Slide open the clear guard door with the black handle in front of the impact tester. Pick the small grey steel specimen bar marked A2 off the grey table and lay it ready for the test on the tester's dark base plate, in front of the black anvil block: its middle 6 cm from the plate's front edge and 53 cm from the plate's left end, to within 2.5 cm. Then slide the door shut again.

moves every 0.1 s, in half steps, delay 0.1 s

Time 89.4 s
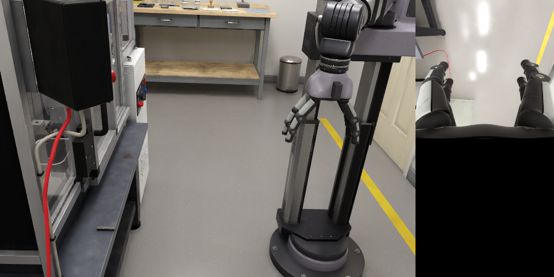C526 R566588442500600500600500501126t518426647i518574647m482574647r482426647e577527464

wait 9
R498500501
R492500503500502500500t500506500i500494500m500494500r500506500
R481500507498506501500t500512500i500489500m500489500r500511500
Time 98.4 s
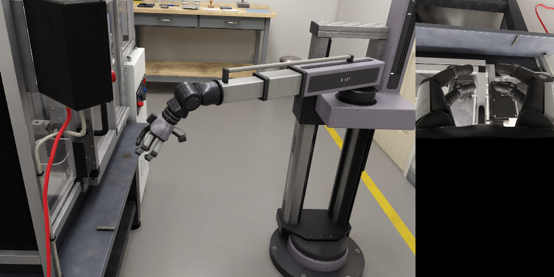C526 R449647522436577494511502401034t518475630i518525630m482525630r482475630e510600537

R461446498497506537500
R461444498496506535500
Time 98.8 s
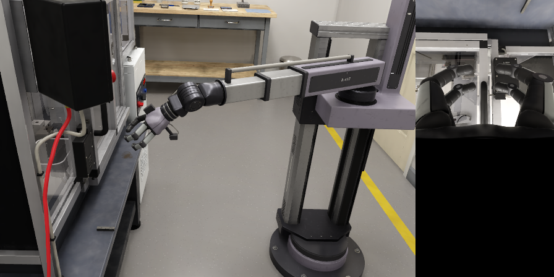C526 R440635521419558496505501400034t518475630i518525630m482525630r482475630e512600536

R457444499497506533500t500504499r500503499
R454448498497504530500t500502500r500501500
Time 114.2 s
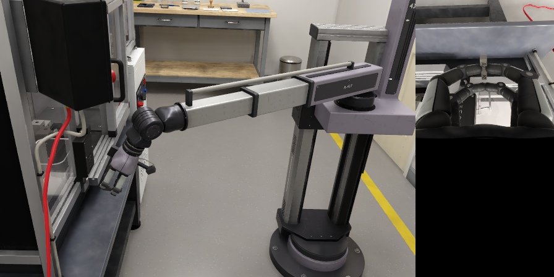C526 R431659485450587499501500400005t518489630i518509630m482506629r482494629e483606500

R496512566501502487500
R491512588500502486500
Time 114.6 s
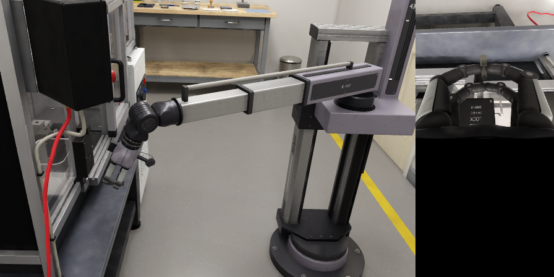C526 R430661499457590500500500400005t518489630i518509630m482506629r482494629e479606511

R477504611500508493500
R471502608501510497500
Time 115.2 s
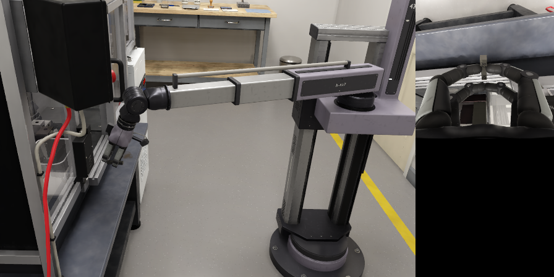C526 R422663532462593503491500400005t518489630i518509630m482506629r482494629e468606539

R424500583501518502500
R420498579501518502500
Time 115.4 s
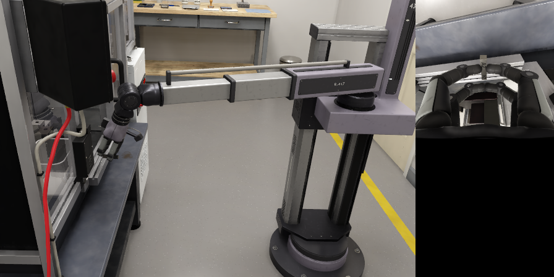C526 R415663542463593506485500401005t518489630i518509630m482506629r482494629e462606546

R417498578501518502500
R419498574501516502500
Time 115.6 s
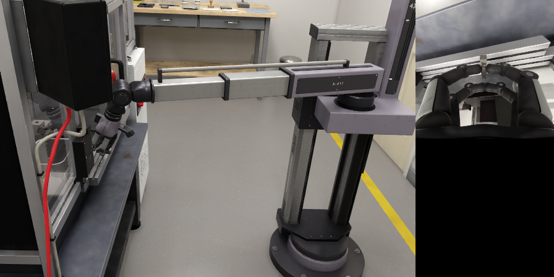C526 R407662550463593508479500402005t518489630i518509630m482506629r482494629e454606552

R421498570501514502500
R426498558501512502500
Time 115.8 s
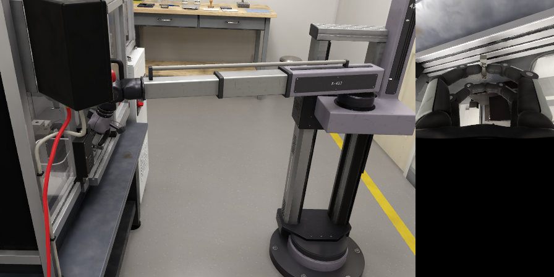C526 R399662558463592511473500404005t518489630i518509630m482506629r482494629e446606558

R430500551501508502500
R442500536
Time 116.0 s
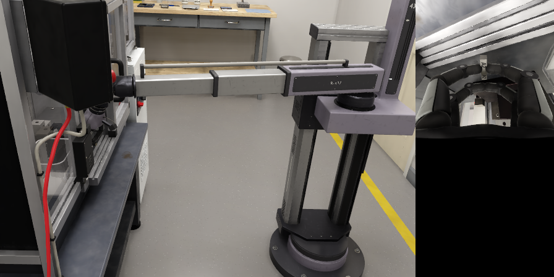C526 R393662563463592512470500405005t518489630i518509630m482506629r482494629e438606562

R455500526500502500500
R469498515
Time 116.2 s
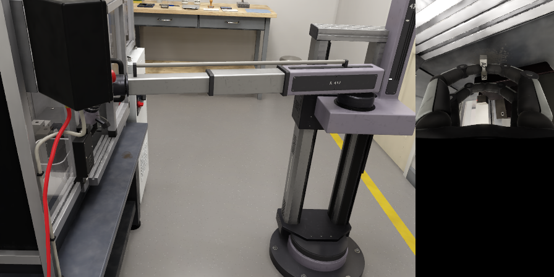C526 R386662568463592513467500405005t518489630i518509630m482506629r482494629e432606566

R481498507
R490498504
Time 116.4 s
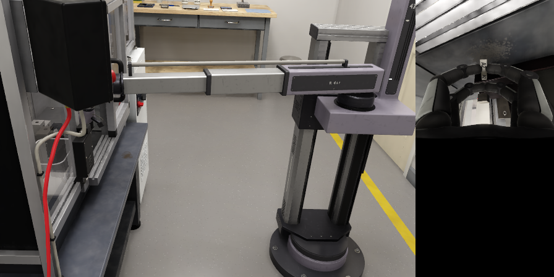C526 R381662571463592513467500406005t518489630i518509630m482506629r482494629e428606567

hold
hold
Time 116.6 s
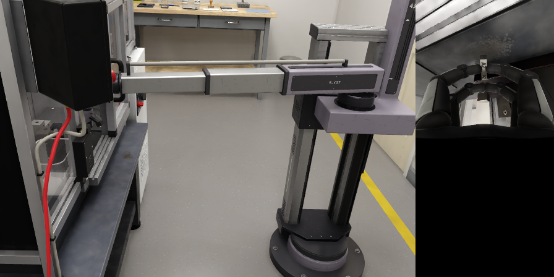C526 R380662571463592513467500406005t518489630i518509630m482506629r482494629e427606568

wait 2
R500502500
R500510500e501512502
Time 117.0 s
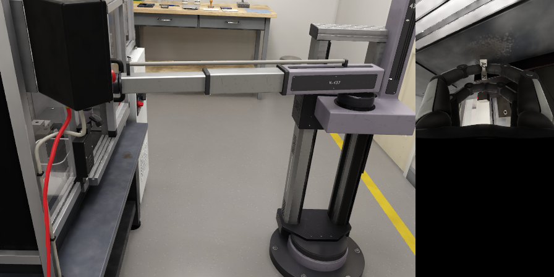C526 R380662571463592513467500406005t518489630i518509630m482506629r482494629e427606568

R500526500e501528502
R500542500e501540502
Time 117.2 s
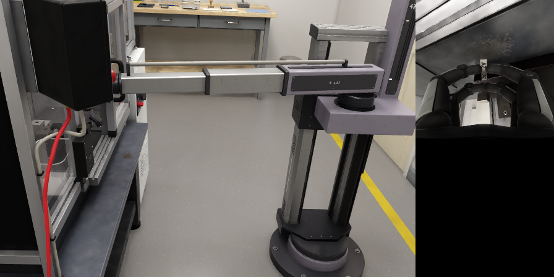C526 R380663571463592513467500406005t518489630i518509630m482506629r482494629e427606568

R500548500e501546502
R500542500e503542501
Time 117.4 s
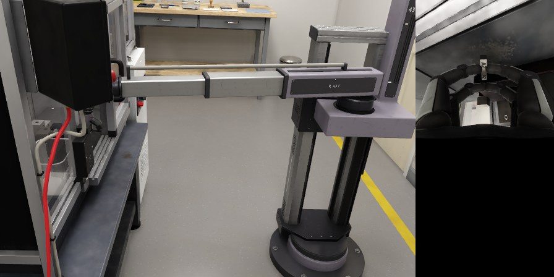C526 R380667571463592513467500406005t518489630i518509630m482506629r482494629e427610568

R500524500e503526501
Re501510502
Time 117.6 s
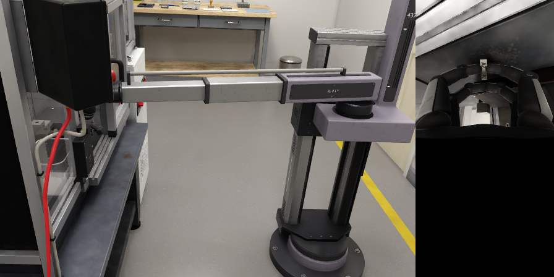C526 R380672571463592513467500406005t518489630i518509630m482506629r482494629e427615568

hold
hold
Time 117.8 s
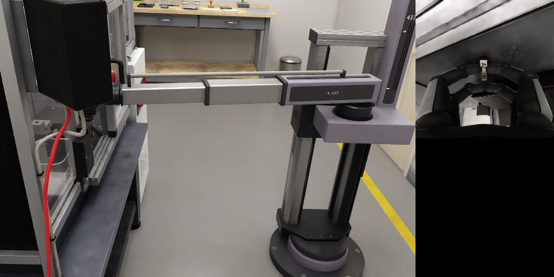C526 R380673571463592513467500406005t518489630i518510630m482506629r482494629e427616568

hold
R500502500t500505497i500492496m500494496r500506496
Rt500502499i500497499m500498499r500502499
Rt500499500i500501500m500501500r500499500
Rt500499500
Rt500498500i500502500m500502500r500498500
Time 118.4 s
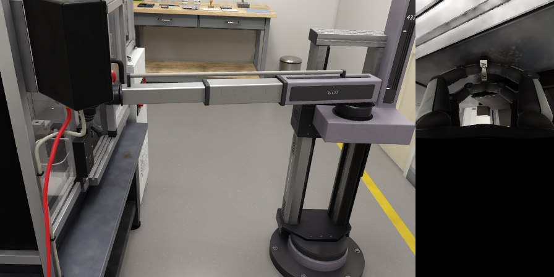C526 R380673571463592513467500406007t518488630i518511630m482507629r482493630e427616568

Rt500497500i500502500m500502500r500498500
Rt500494500i500506500m500507500r500493500
Rt500493500i500507500m500510501r500490501
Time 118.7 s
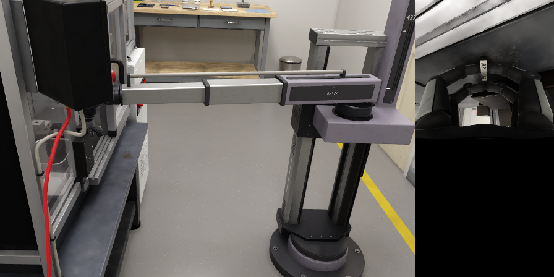C526 R380673571463592513467500406009t518486630i518512631m482508629r482492630e427616568

Rt500497500m500509501r500491501
hold
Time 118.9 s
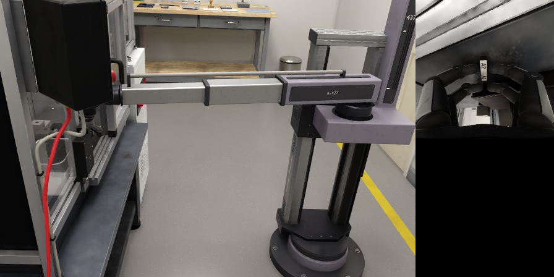C526 R380673571463592513467500406018t518481630i518516630m482513630r482487630e427616568

hold
hold
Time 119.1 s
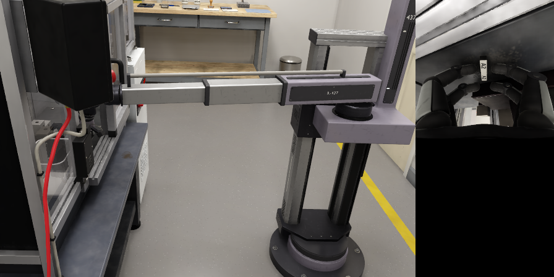C526 R380673571463592513467500406022t518481630i518518631m482518630r482482631e427616568

Rr500499500
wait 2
R500496500
R500484500e501484502
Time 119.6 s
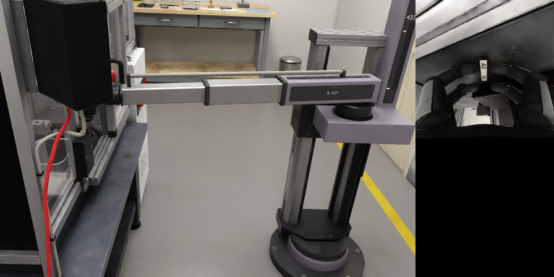C526 R380673571463592513467500406022t518481630i518519631m482519631r482481631e427616568

R500466500e503468501
R500450500e504456500
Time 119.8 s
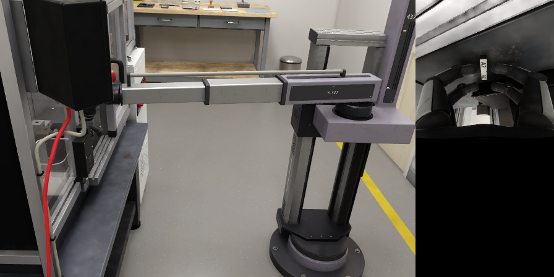C526 R380671571463592513467500406022t518481630i518519631m482519631r482481631e427615568

R500444500e507452500
R500448500e504452500
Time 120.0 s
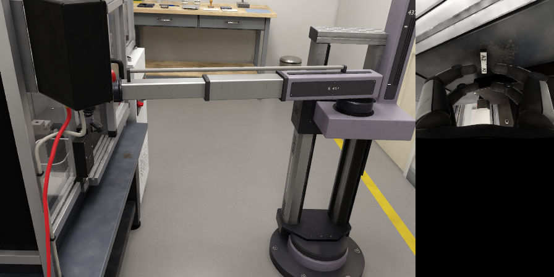C526 R380667571463592513467500406022t518481630i518519631m482519631r482481631e427610568

R500460500e499458503
R500476500e499476503
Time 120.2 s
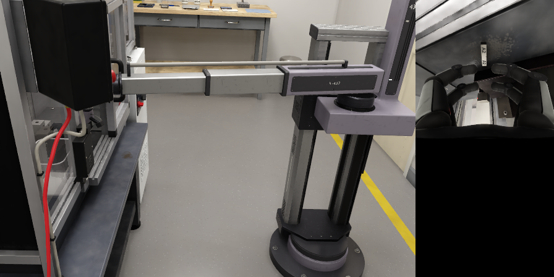C526 R380662571463592514467500406022t518481630i518519631m482519631r482481631e427605567

hold
hold
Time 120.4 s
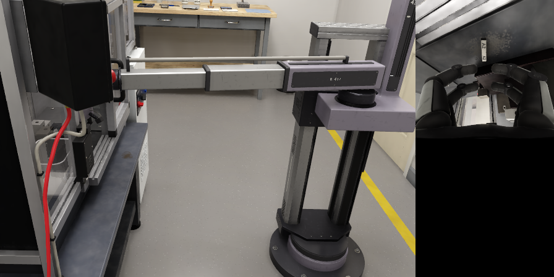C526 R380658571463592513467500406022t518481630i518519631m482519631r482481631e427602568

R510502496499498503500t500498501i500502500m500502500r500498500
R524498492t500494501i500506500m500506500r500494500
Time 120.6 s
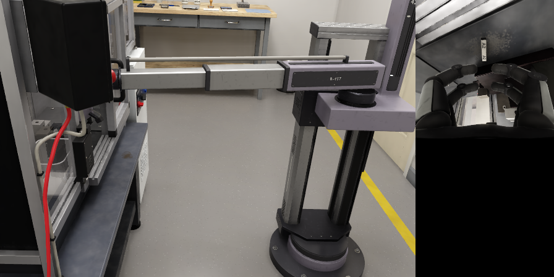C526 R380659571463592513467500406022t518481630i518519631m482519631r482481631e427602568

R546496487502496503500m500506500
R564496481502494503500t500496500
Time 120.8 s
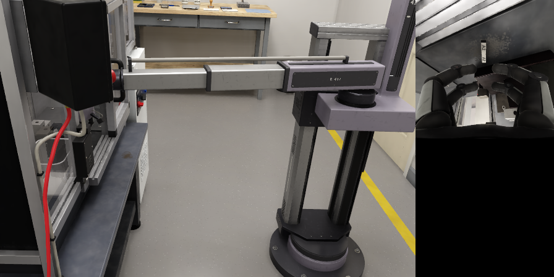C526 R382659570462592513468500405026t518479631i518521631m482520631r482479631e430602567

R586496475501490506500
R599492473501488509500
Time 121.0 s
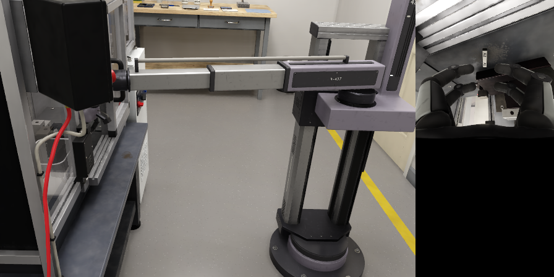C526 R388658569461591513470500405033t518475631i518524631m482524631r482476631e437602566

R601488484501486513500
R597482493503484517500
